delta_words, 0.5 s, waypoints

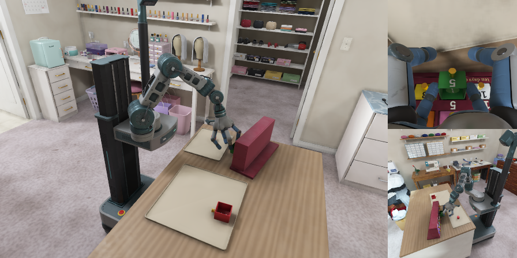R 215 685 1044, 31 92 -24, 95 -28 17, 77, tips 0 -48 157, 48 0 157, 0 49 157, -48 0 157. Base. Camera 744, 2 50 87, 100 -5 0

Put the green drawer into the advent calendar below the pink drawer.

R right 20 up 6 near 15 tipaway 2 tipleft 2 close 15t500500500i500500500m500477494r523500495
